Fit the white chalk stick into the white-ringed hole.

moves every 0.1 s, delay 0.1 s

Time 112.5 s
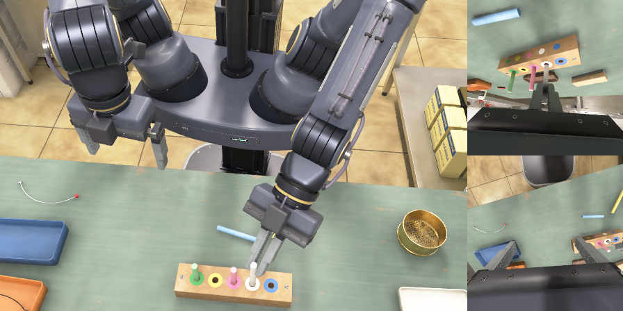C553 R457634353500600500597500474110e434561426 L508660315459571443581500441008e566565395

L500502501
L500502501
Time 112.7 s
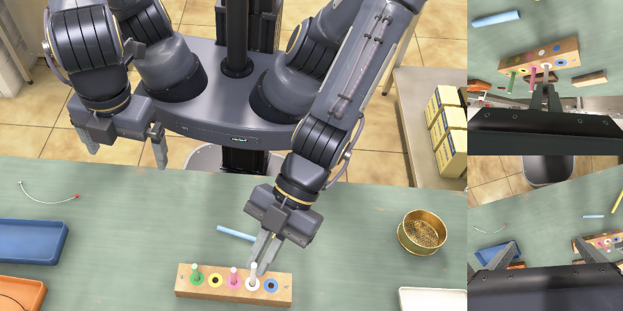C553 R457634353500600500597500474110e434561426 L509661315459571443581500441008e566565395

L500503501501500500500
L500503501
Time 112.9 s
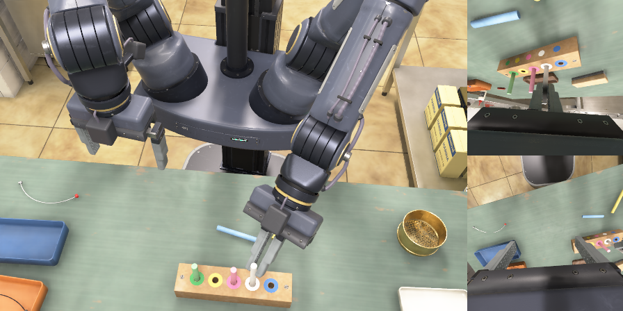C553 R457634353500600500597500474110e434561427 L508661315459571443581500441008e565565394

L500504501
L500504502
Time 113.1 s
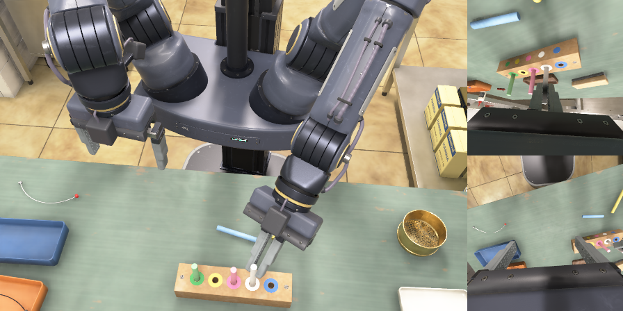C553 R457634353500600500597500474110e434561427 L508662315459571443581500441008e565565394

L500504501
L500505501
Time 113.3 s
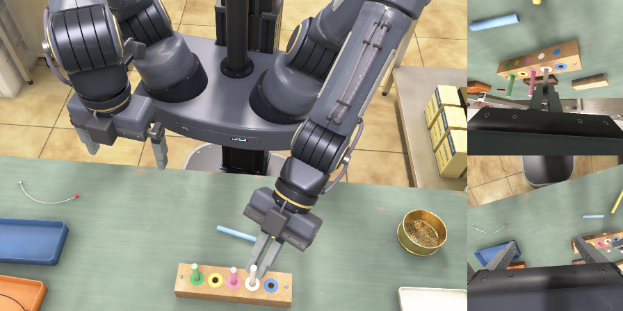C553 R457634353500600500597500474110e434561427 L509663315459571443581500441008e565565393

L500505501
L500504501
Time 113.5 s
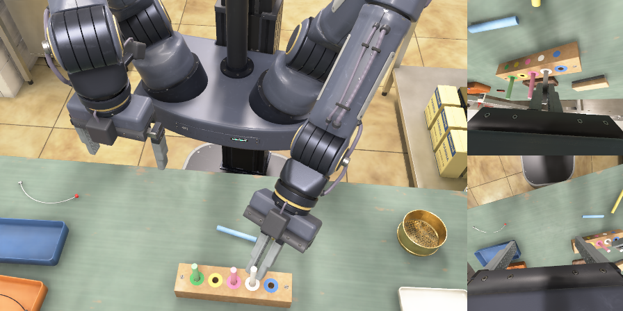C553 R457634353500600500597500474110e434561427 L509664315459571443581500441008e565566392

L500504501
L500505502
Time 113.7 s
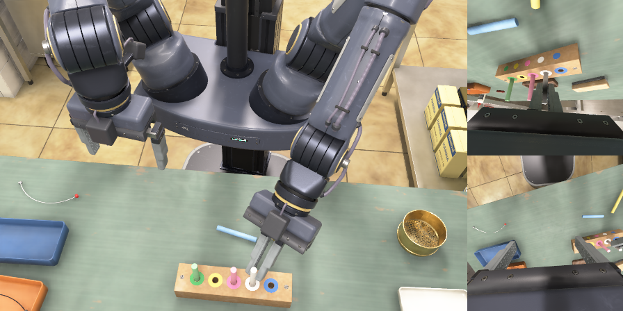C553 R457634353500600500597500474110e434561427 L509665315459571443581500441008e564566392

L500504501
L500503501
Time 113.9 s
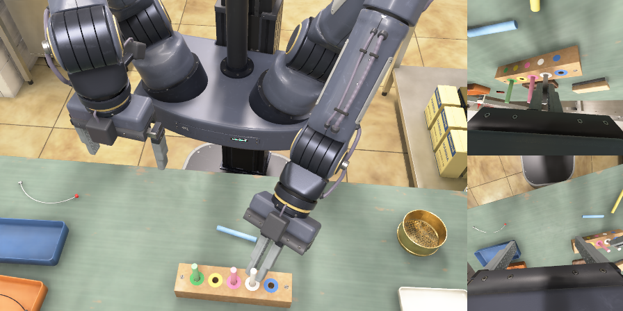C553 R457634353500600500597500474110e434561427 L509667315459571443581500441008e564566391

hold
L500501501500500500500
hold
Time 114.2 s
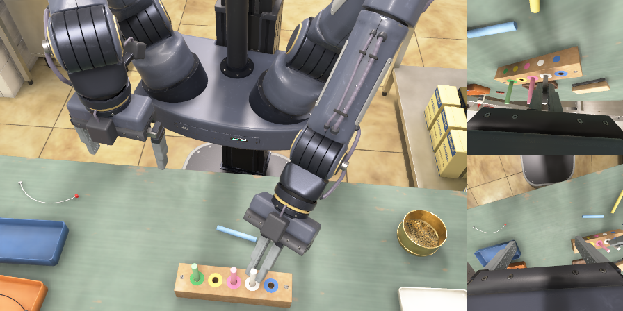C553 R457634353500600500597500474110e434561427 L509667315458571443581500441008e564566390

hold
L500499501
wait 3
L500499501500500500521
hold
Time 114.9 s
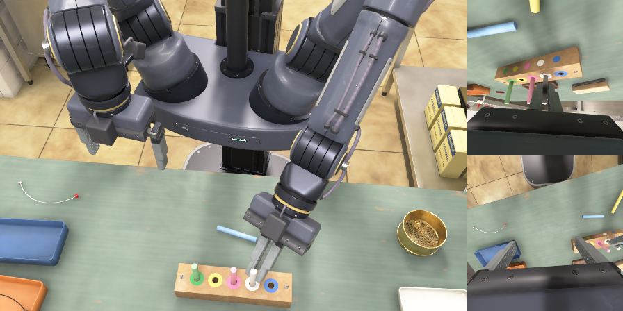C553 R457634353500600500597500474110e434561426 L509667315458571443581500441008e564566390

hold
hold
hold
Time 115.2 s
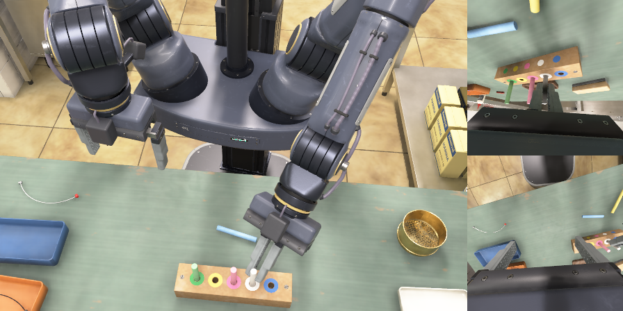C553 R457634353500600500597500474110e434561427 L509667315458571443581501441011e564566390

hold
hold
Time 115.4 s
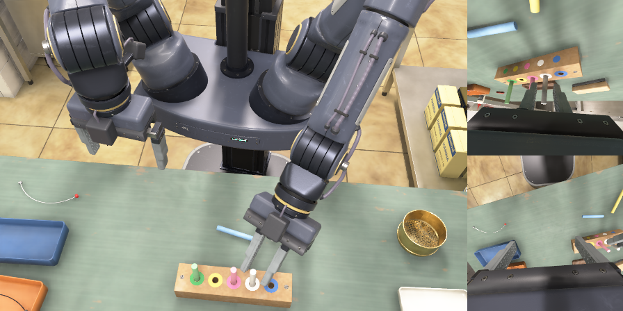C553 R457634353500600500597500474110e434561427 L509667315458571443581501441029e564566390

hold
hold
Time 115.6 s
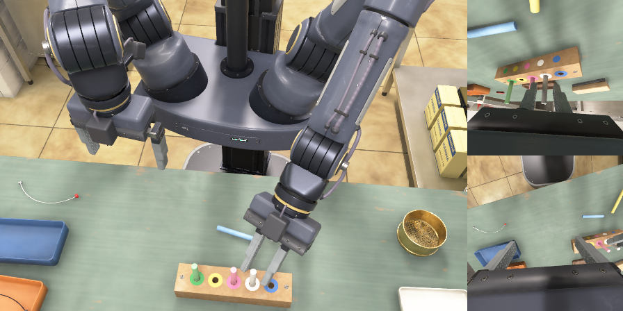C553 R457634353500600500597500474110e434561427 L509667315458571443581500441029e564566390

L503493506
L508486512
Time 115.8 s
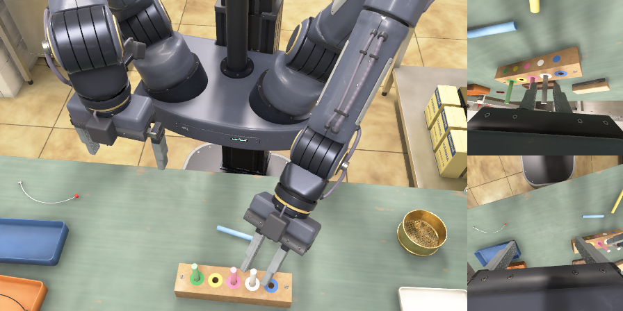C553 R457634353500600500597500474110e434561427 L509667315458571443581500441029e564566390

L512475518
L515466522
